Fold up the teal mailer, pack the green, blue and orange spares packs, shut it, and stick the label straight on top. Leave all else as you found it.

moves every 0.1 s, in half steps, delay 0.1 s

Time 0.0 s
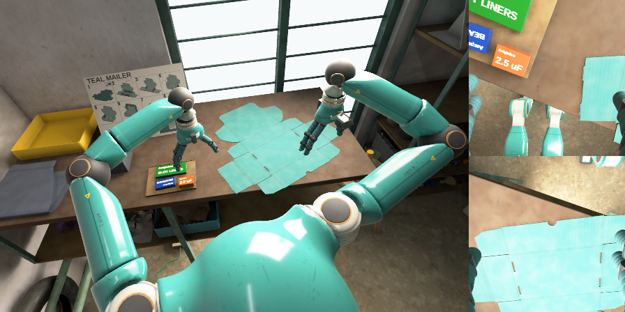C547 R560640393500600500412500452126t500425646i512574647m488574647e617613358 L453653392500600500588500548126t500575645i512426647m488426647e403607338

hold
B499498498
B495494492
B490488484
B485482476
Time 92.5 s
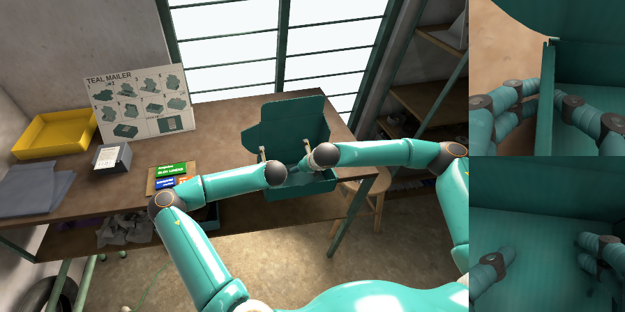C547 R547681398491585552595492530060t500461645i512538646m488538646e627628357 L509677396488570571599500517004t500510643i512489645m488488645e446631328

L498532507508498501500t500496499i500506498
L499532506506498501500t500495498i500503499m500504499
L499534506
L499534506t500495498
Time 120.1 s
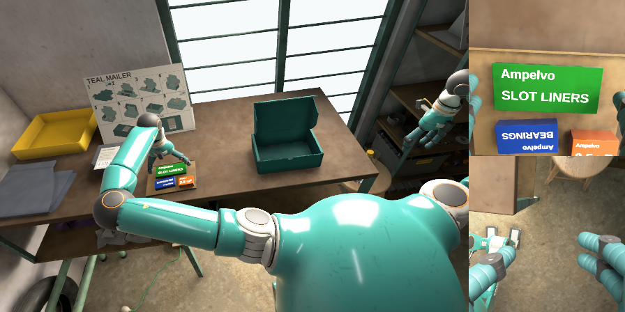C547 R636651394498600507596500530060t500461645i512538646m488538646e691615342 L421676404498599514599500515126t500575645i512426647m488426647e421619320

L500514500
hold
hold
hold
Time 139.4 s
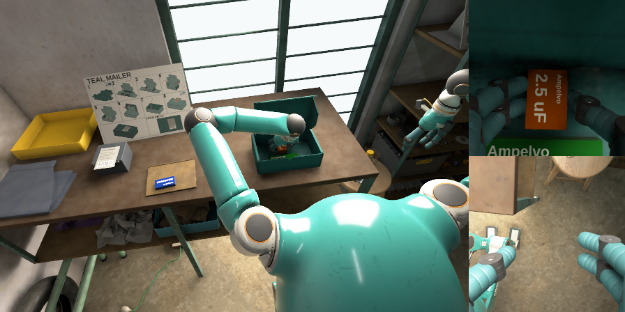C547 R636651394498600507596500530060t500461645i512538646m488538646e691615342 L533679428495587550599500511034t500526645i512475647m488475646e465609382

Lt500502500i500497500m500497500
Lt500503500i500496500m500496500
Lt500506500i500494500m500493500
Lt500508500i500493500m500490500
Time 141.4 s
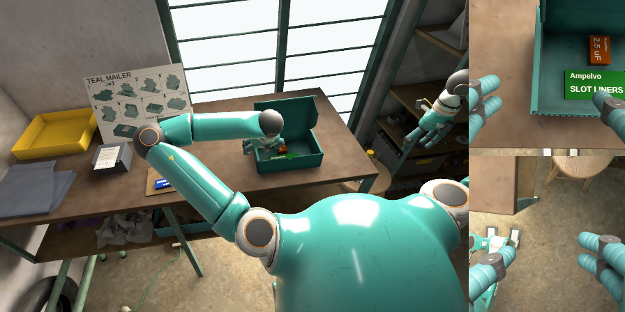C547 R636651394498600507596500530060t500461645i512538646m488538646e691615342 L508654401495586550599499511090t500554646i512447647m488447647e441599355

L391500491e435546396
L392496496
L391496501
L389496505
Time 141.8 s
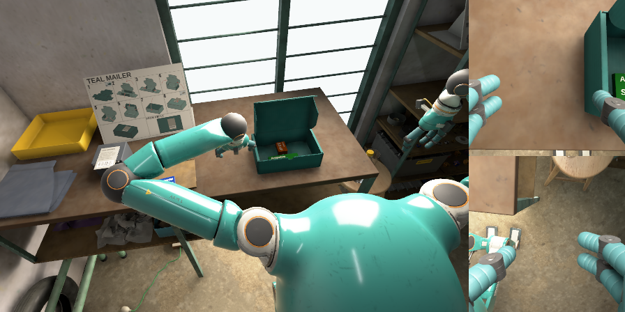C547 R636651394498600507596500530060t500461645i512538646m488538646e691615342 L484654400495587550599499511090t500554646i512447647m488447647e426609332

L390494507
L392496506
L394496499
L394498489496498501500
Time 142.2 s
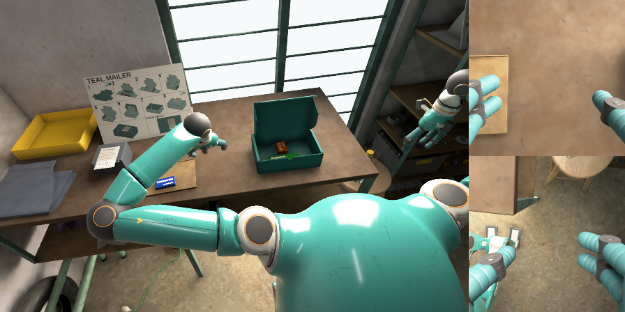C547 R636651394498600507596500530060t500461645i512538646m488538646e691615342 L460653401495587549599499511090t500554646i512447647m488447647e421617314

L398500474483494498500e499522468
L404504462472490496500
L407506455466490495500
L406506448466490495500
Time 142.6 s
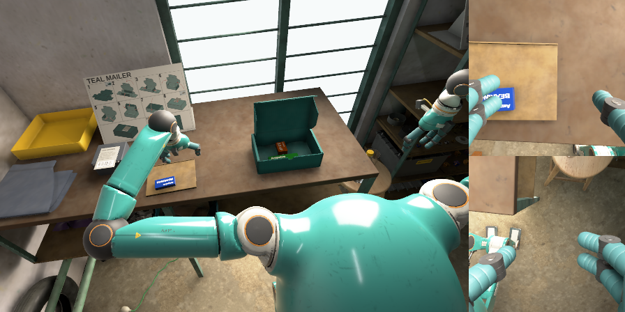C547 R636651394498600507596500530060t500461645i512538646m488538646e691615342 L435654393496594533599499516090t500554646i512447647m488447647e421622305

L407506445466490495500
L423506453472490496500
L459504475484494499500
hold
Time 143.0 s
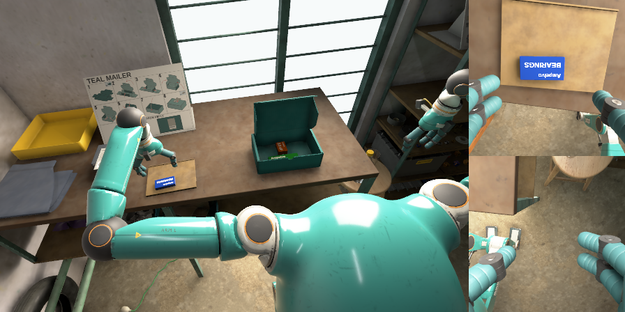C547 R636651394498600507596500530060t500461645i512538646m488538646e691615342 L419655384498599514597499523091t500554646i512447647m488447647e421621304

L501500502498500501500
hold
L500500500
L500514503
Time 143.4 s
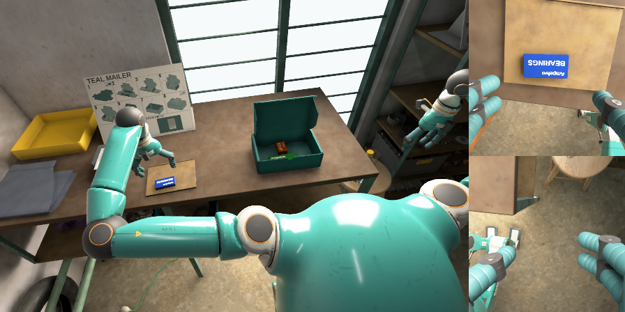C547 R636651394498600507596500530060t500461645i512538646m488538646e691615342 L419655384498599513597499523091t500554646i512447647m488447647e421621305

L497546510
L495572514500498500500
L495576514500496500500e499506498
L496570511e498506501
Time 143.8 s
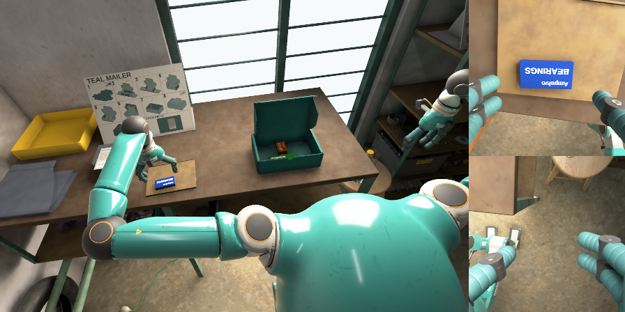C547 R636651394498600507596500530060t500461645i512538646m488538646e691615342 L419666386497599513597499524091t500554646i512447647m488447647e421621304

L499558508e498506501
L499548506
L500532503
L500520500
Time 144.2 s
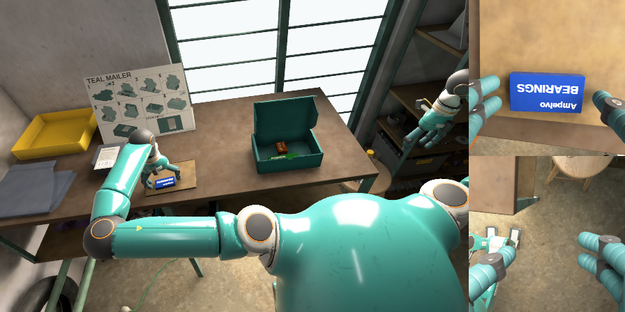C547 R636651394498600507596500530060t500461645i512538646m488538646e691615342 L418678388497599513597499524091t500554646i512447647m488447647e421622305

hold
hold
hold
Lt500492500i500506500m500507500
Lt500488500i500511500m500513500
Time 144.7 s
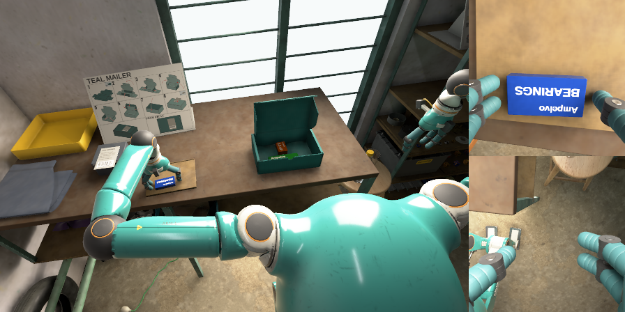C547 R636651394498600507596500530060t500461645i512538646m488538646e691615342 L418679388496599513597500524091t500554646i512447647m488446646e421622305

L499506498i500511500
Lt500501500i500499500m500504501
Lt500498500i500501500m500507501
Lt500492499i500505500m500510501
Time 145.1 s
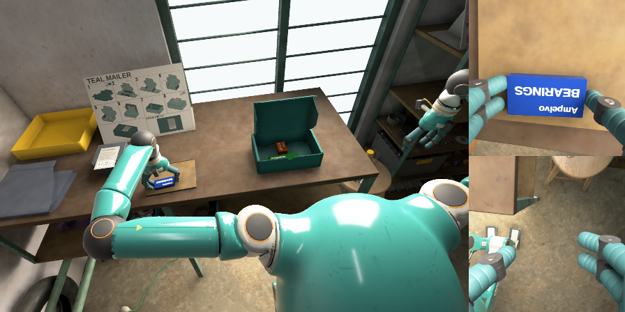C547 R636651394498600507596500530060t500461645i512538646m488538646e691615342 L418679388496599513597501524077t500546646i512454647m488450646e421622305

Lt500488499i500509500m500513501
Lt500489499i500510499m500515500
Lt500489499i500513499m500517500
Lt500489499i500515499
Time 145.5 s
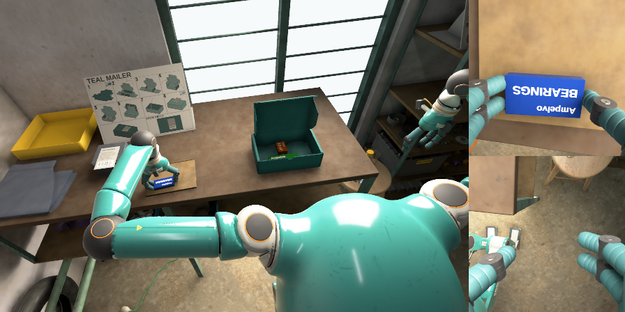C547 R636651394498600507596500530060t500461645i512538646m488538646e691615342 L418679388496599513597501524071t500542645i512454647m488453646e421622305

Lt500487498
L503502500m500513500
L503490500m500512500
L502468499
L500434497
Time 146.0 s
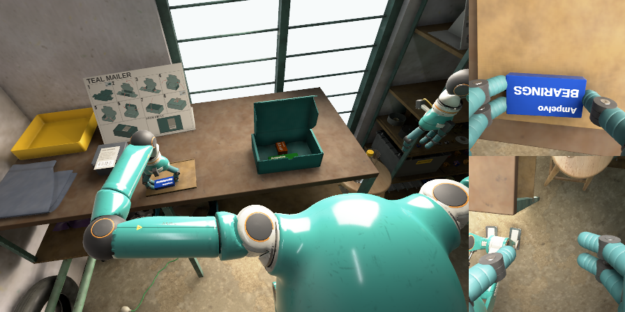C547 R636651394498600507596500530060t500461645i512538646m488538646e691615342 L418678388497599513597500524070t500542645i512456647m488455646e421622305

L503412498
L507408500
L516420505503500500500
L535442514507502502500
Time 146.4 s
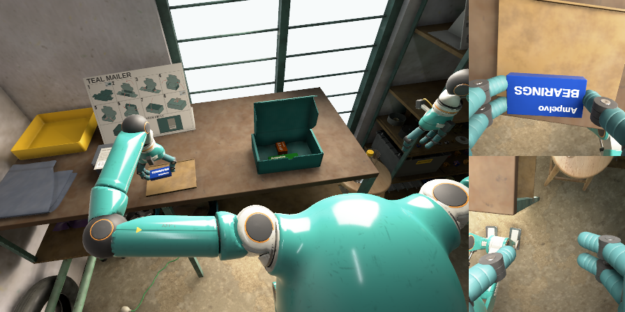C547 R636651394498600507596500530060t500461645i512538646m488538646e691615342 L419661387497599514597499524070t500543645i512456647m488456646e421621306

L557462523511506502500
L574482529514508502500
L585496534518508504500
L589502536518508504500
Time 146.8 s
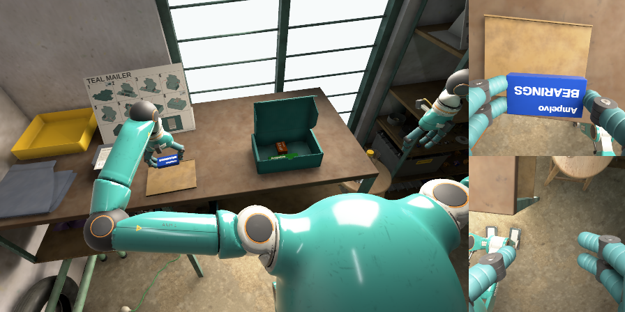C547 R636651394498600507596500530060t500461645i512538646m488538646e691615342 L430652392496598522598499521070t500543645i512456647m488456646e421619309

L589500536518508501500
L589500536518508501500
L590500538518508501500
L590502538518508504500
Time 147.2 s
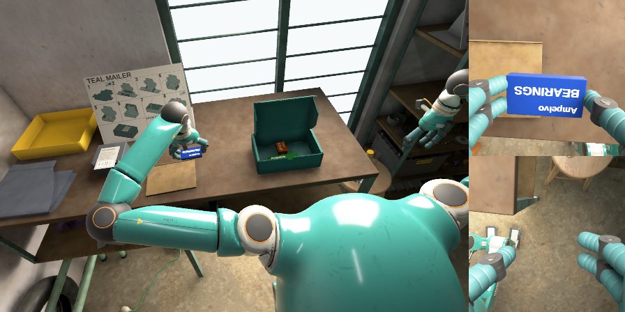C547 R636651394498600507596500530060t500461645i512538646m488538646e691615342 L450652400495593535599499515070t500543645i512456647m488456646e421617314

L574502529515506504500
L539500516
L511498504503502498500
hold
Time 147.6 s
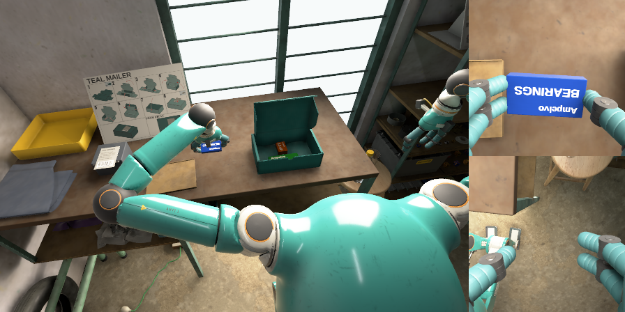C547 R636651394498600506596500530060t500461645i512538646m488538646e691615342 L465652406495589545599500511070t500543645i512456647m488456646e422615322

hold
hold
L544504489
L589506479
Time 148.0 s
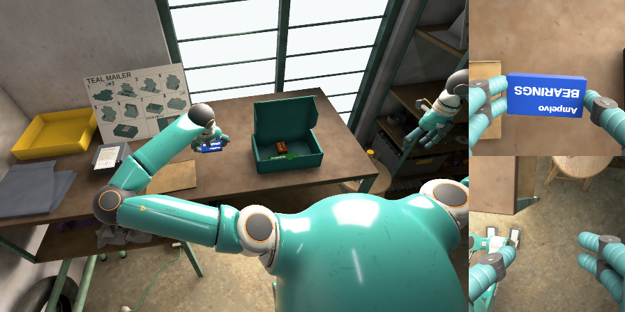C547 R636651394498600507596500530060t500461645i512538646m488538646e691615342 L466652406496589545599499511070t500543645i512456647m488456646e422614323

L606506478
L606506481
L605506487e540470590
L606504496e553464598
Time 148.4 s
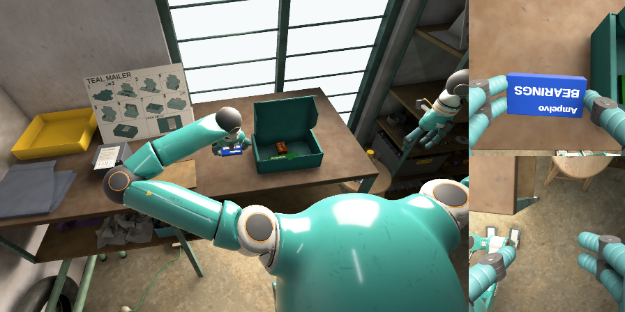C547 R636651394498600507596500530060t500461645i512538646m488538646e691615342 L487654401496589545599500510070t500543645i512456647m488456646e426611335

L606502506e565464601
L606502516
L604502525
L599506533
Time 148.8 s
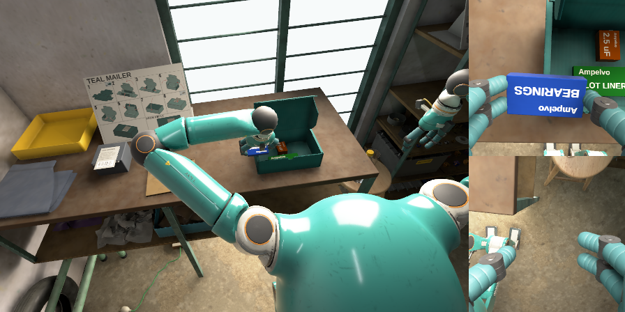C547 R636651394498600507596500530060t500461645i512538646m488538646e691615342 L510654402495589545599500510070t500543645i512456647m488456646e440604357

L590512538500500500500e585488574
L577518540497498500500e577496560
L555530531483500498500e553512545
L532546523468500494500
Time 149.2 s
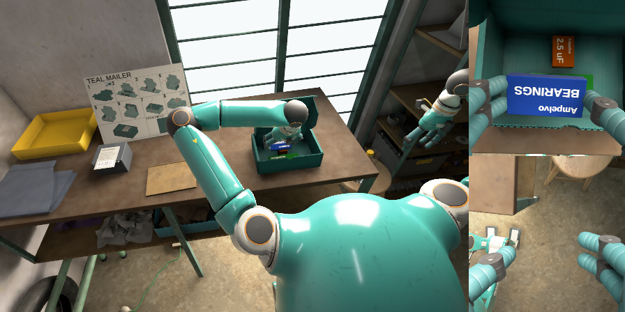C547 R636651394498600506596500530060t500461645i512538646m488538646e691615342 L532658410495590542599500511070t500543645i512456647m488456646e461602376

L512554513460500493500
L502560506458502494500
L500558503475502496500
L500552500493500498500
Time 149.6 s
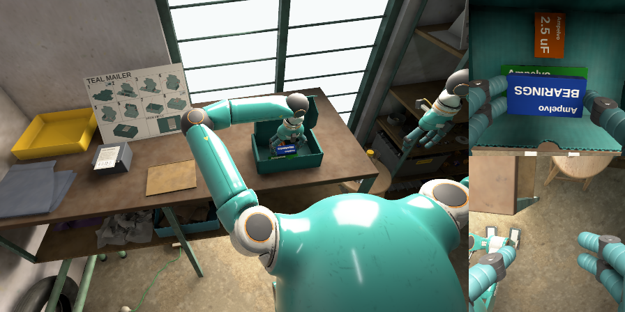C547 R636651394498600507596500530060t500461645i512538646m488538646e691615342 L534669412498599517599500511070t500543645i512456647m488456646e463609381

L500538497
L499522498
L500510500
hold
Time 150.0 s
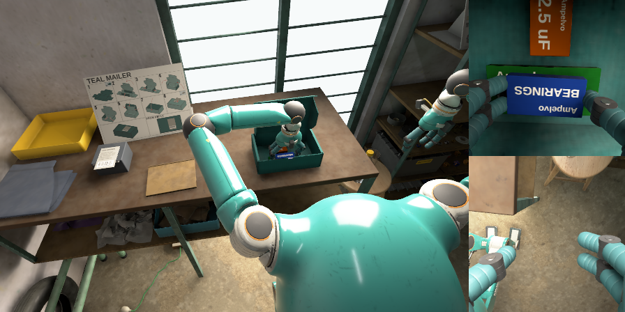C547 R636651394498600507596500530060t500461645i512538646m488538646e691615342 L535677412499599514599499511070t500543645i512456647m488456646e463614382

hold
L500500500
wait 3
Lt500492500i500508500m500506500
Lt500499500i500501500m500501500
Lt500501500i500499500m500499500
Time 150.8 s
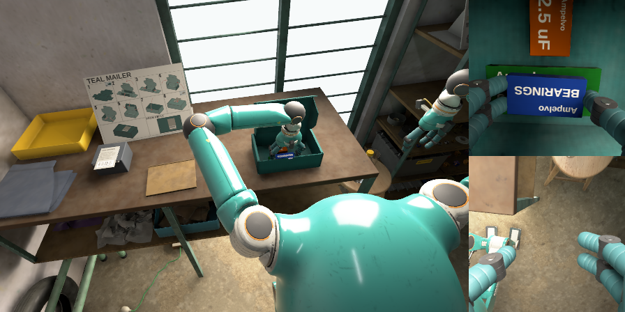C547 R636651394498600507596500530060t500461645i512538646m488538646e691615342 L535677412499599514599499511072t500544646i512455647m488455646e463614383

Lt500502500i500497500m500497500
Lt500503500i500496500m500496500
Lt500507500i500494500m500493500
Lt500510500i500493500m500489500
Lt500508500m500489500
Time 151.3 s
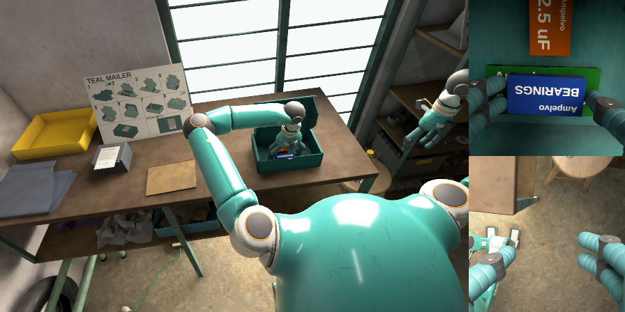C547 R636651394498600507596500530060t500461645i512538646m488538646e691615342 L535677412499599514599499511078t500547646i512452647m488452646e463614383

Lt500504500m500491500
Lm500496500
L500490500m500502500
L498464501
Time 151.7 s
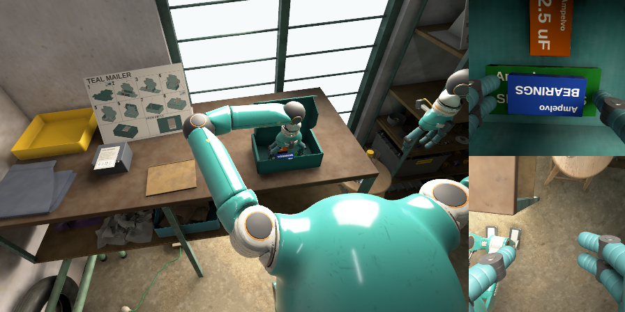C547 R636651394498600507596500530060t500461645i512538646m488538646e691615342 L535677412499599514599499511093t500554646i512447647m488441647e463614382

L500438500508500501500m500505500
L500422497532500506500
L498420494549506506500t500494500i500506500m500506500
L491424494548518504500t500489500i500511500m500512500
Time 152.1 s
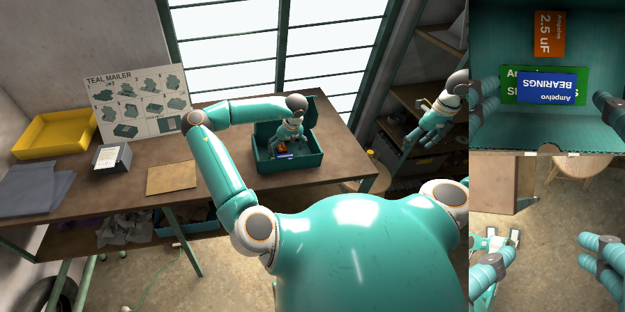C547 R636651394498600506596500530060t500461645i512538646m488538646e691615342 L534663412497595530599500510091t500554646i512447647m488446647e462605378

L484434495539532506500i500511500m500512500e463468457
L476442495528544507500t500493500i500511500m500512500e447480449
L472446496523554508500t500496500i500505500m500505500
L469448495520556507500t500496500i500505500m500505500
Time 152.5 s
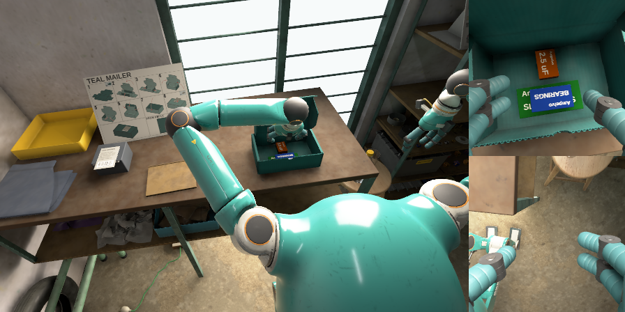C547 R636651394498600507596500530060t500461645i512538646m488538646e691615342 L531650411504585553599502488070t500544646i512458647m488457646e454601370

R484500509500500503500t500493500i500507500m500507500 L469450495520556507500t500495500i500504500m500505500
R448500534500502510500t500490500i500510500m500510500 L469450495520556507500t500499500i500502500m500502500
R416500555501504514500 L468450497522556509500t500490498i500509498m500509499
R404500562500506517500 L467448499520558507500t500498500i500502500m500501500
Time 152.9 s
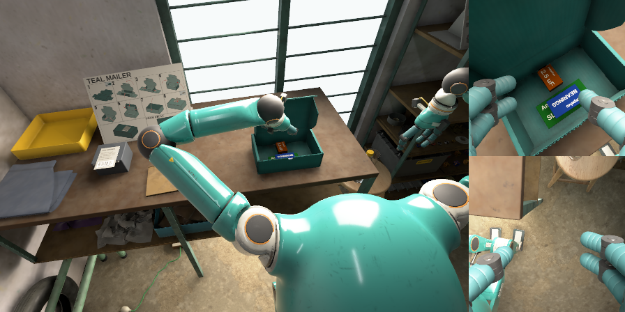C547 R631651397494600507596504529070t500456645i512542647m488543646e690615348 L525638410524576560585513449060t500540646i512462647m488463647e439604357

R402498563500506520500 L469448498520558507500t500490498i500508499m500508499
R404498562502504519500 L469448498523556508500t500502501i500497501m500498501
R408500564502504519500 L469448498523556508500
R414502569500504517500e453506570 L469448498520558507500t500504501e483510460
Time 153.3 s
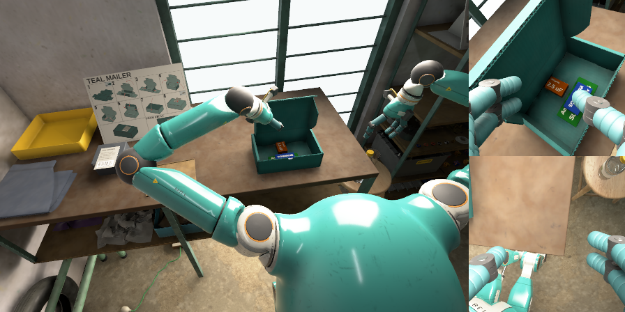C547 R610651411482598507595516525080t500451645i512547646m488548646e682616369 L519627410545569557556528422048t500533645i512468646m488468646e429609343

R423506577499504516500 L474450505520556507500i500498500m500498500e493504480
R437510587496502511500 L488454517520552507500
R450516597493498508500 L505460534516542505500
R456520605492496506500 L527468557510522503500
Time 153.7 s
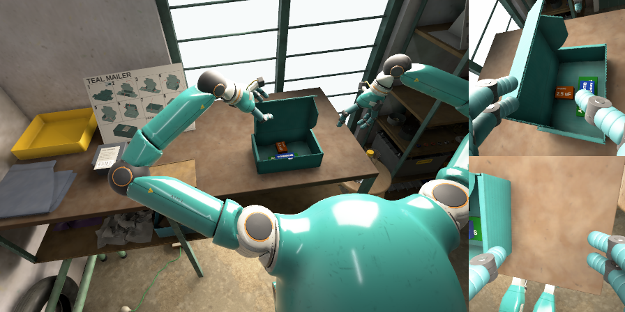C547 R592652428471596505594527522080t500451645i512547646m488548646e669619385 L514615411563564545519543412056t500537646i512464647m488464647e427611339

R458522604492496506500 L545474574
R452522593494498505500 L555482584
R441524571495498504500 L553496585e556488578
R423524540 L546516583e551494565
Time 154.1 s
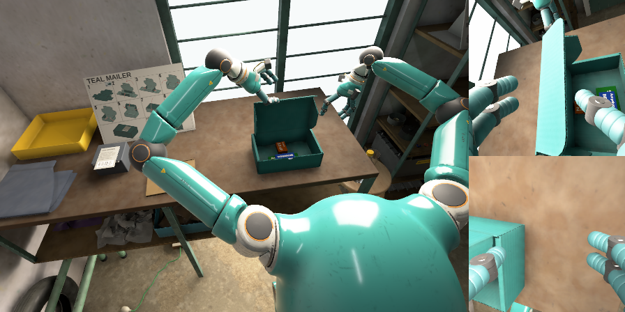C547 R580657451467594497592533523080t500451645i512547646m488548646e647624402 L524609428567563540509546412056t500537646i512464647m488464647e440608360

R407524512 L535534561500498500500
R398526494e436504521 L521546514497498502500
R392528483e436502518 L510546473489496506500
R392530476 L506540451478494507500
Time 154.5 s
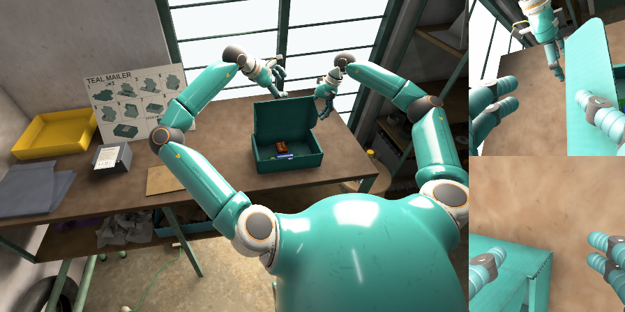C547 R562663454466594496591534523080t500451645i512547646m488548646e635626406 L531616437566564539509545411056t500537646i512464647m488464647e444609366

R393534473 L508540444467494509500
R397536472 L509540446461494514500
R412532468 L509544446459496518500t500502500
R449520465 L511550444459498515500t500503500
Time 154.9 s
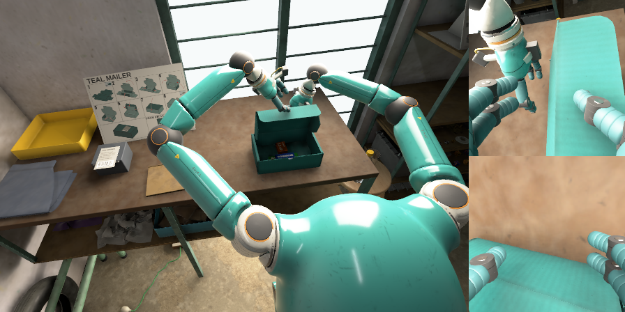C547 R539670449467594496591533523080t500451645i512547646m488548646e620628409 L532625426559576527511525404054t500535645i512464647m488464647e444608365

R485508469498500501500 L508544454467498512500e513494510
R500504483 L505524476483500508500t500503500
L502506493
hold
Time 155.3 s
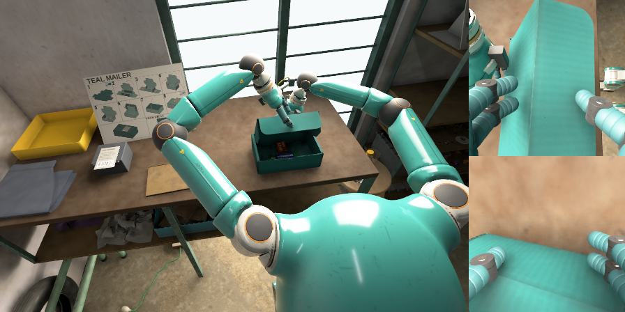C547 R532673442466594496591534523080t500451645i512547646m488548646e617629409 L533633416551586509511504401057t500538645i512464647m488464647e447606367

L498500501500500500500
hold
Lt500500501
L502510493497500502500
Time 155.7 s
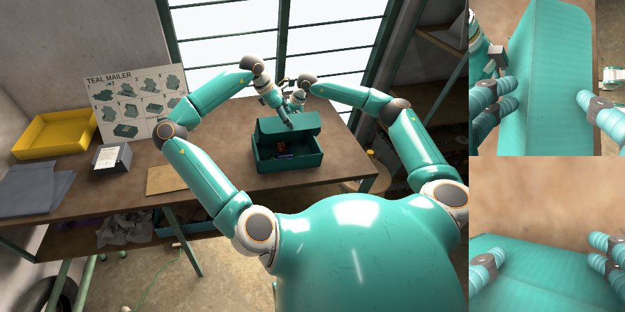C547 R532673442466594496591534523080t500451645i512547646m488548646e617629409 L533633416551586508511503401057t500538645i512464647m488464647e447606367

L505532476493500510500
L508548467499500516500
L506546471521500512500t500499500
L501540482538500507500t500498500
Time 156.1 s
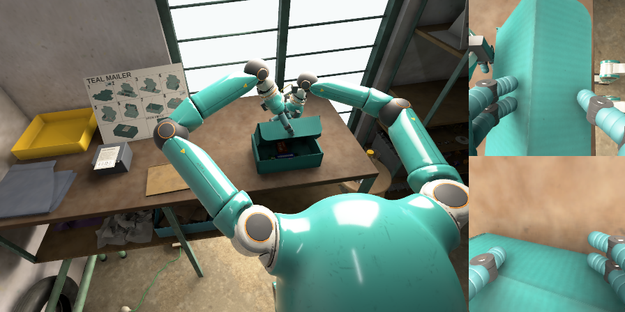C547 R532673442466594496591534523080t500451645i512547646m488548646e617629409 L534639412545589507511502401059t500539646i512464647m488463647e447607368

L498534491538500504500t500497499i500502500
L500530500530500503500t500494498i500504499m500504499e482500479
L499528508518500501500t500494499
L500526513508500501500t500494499i500504499m500505499
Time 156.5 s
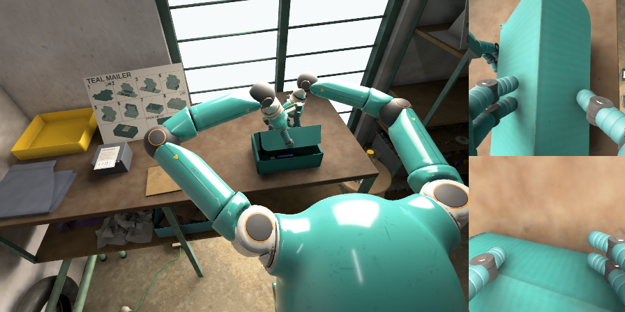C547 R532673442466594496591534523080t500451645i512547646m488548646e617629409 L534646410541586530511528405057t500538645i512465647m488463647e442607362

L498526517i500503500
L496526515t500496500i500502500m500503501
L498528507506500501500t500497500i500500501m500502501
L500528497511500502500t500498500i500499500m500501501
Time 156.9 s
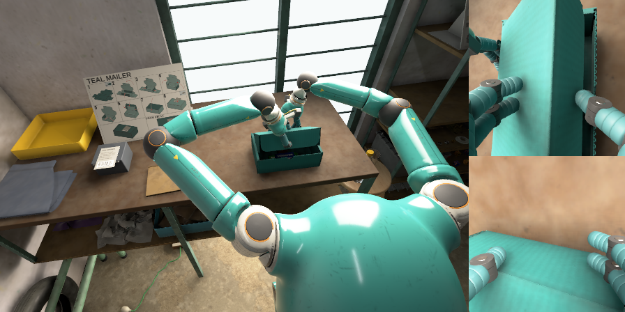C547 R532673442466594496591534523080t500451645i512547646m488548646e617629409 L534651412541585533510532406052t500537645i512469646m488465646e441609363

L501526492514500502500t500498500i500498500
L501526492511500502500t500498500m500501500
L501522492508500501500t500498500m500501500
Rt500500501 L502518489500500500500
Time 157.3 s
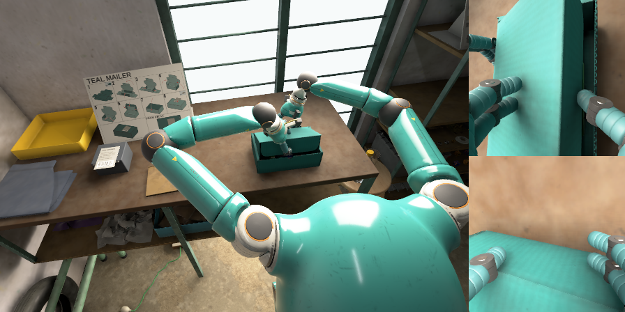C547 R532673442466594496591534523080t500451645i512547646m488548646e617629409 L534656411540582542510541410056t500539646i512468646m488464646e440610362

R500500500m500500501 L501510484486498498500m500504500
L501504482470498497500t500494499i500502500m500508500
L501504482456500495500t500493499i500503500m500512499e511498512
L503504480450500493500t500494499m500509499e512502516
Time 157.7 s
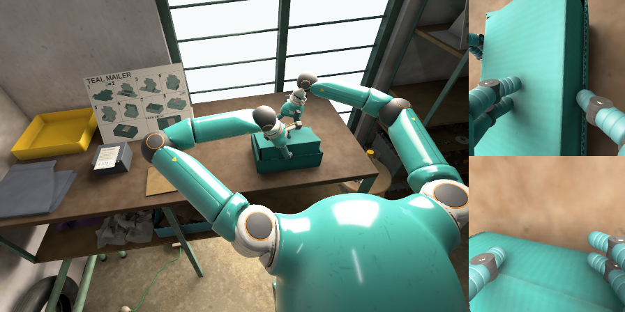C547 R532673442466594496591534523080t500451646i512547646m488548647e617629409 L534658407540584535510534407057t500537645i512467646m488460647e440611362

Rt500500499m500500499 L504506482452500493500e512508519
L504508482461500494500i500499500m500505500
L504510482472500496500t500505501i500494501m500499501
L502510486483500498500t500505501
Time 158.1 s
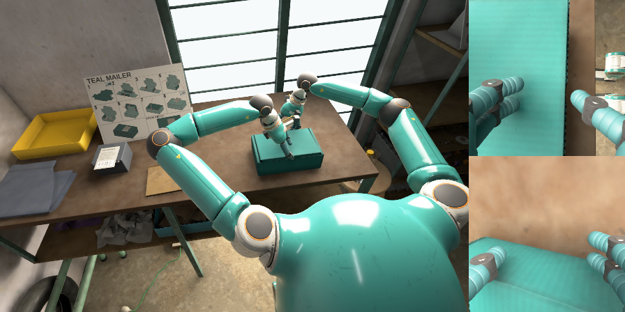C547 R532673442466594496591534523080t500451646i512547646m488548647e617629409 L535660403544590507511502401047t500532645i512470646m488466646e442612365

L501512492m500498501
L500508497i500498500
hold
hold
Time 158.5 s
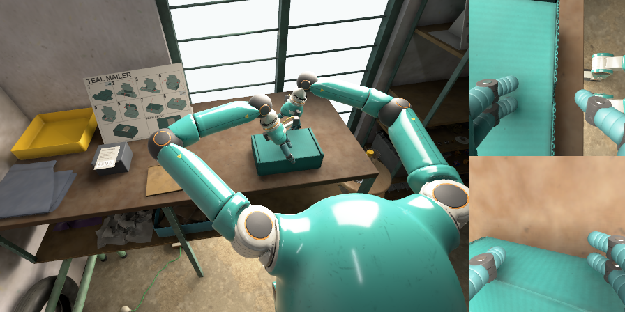C547 R532673442466594496591534523080t500451645i512547646m488548646e617629409 L535661401545589501511495401056t500537646i512464647m488463647e442613366

R526468515 L490468490
R555436527 L476434478
R571424522 L460430463m500501500
R580432513t500504500i500496500m500495500 L443448447t500496500i500505500m500504500e460484433
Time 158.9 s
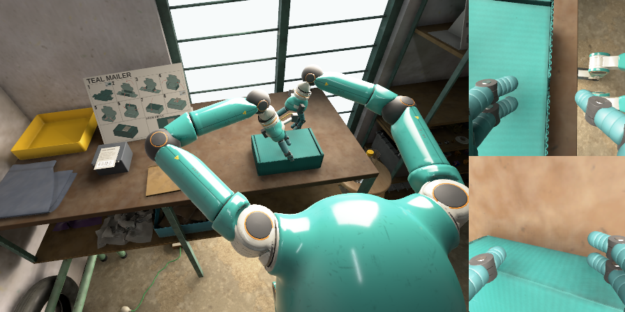C547 R538666446466594496591534523080t500451645i512547646m488548646e620626409 L532654398545589500511495401056t500537646i512464647m488463647e441611363

R584440502t500510500i500495500m500494500 L429462445498494501500t500488500i500512500m500512500e453492420
R584452490502500499500i500495500 L425476449495484504500t500488500i500512500m500513500e455500416
R585466470503502498500t500503500i500495500m500494500 L422490459490466507500t500496499i500503499m500504499e462504419
R585480454505502496500t500503500i500495500m500495500 L422500469487450512500t500487496i500510497m500511497e469506425
